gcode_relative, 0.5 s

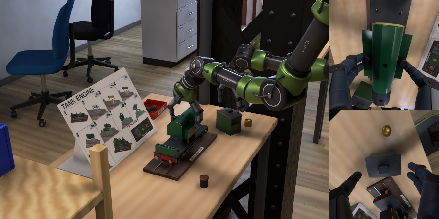R 528 -219 970, 0 0 -100, -89 45 -1, 103, tips 0 -61 145, 12 60 147, -12 59 146. L 613 24 984, 0 0 -100, 100 1 0, 82, tips 0 50 145, 12 -49 147, -12 -49 147. Base. Camera -82 1416 1756, 44 -79 -42, -88 -48 -2

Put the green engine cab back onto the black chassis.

T1 G91 G1 X0.0 Y0.0 Z0.0 A0.0 B0.0 C0.0 S103.7
T2 G91 G1 X-0.3 Y-0.3 Z-2.7 A0.0 B0.0 C0.0 S67.4
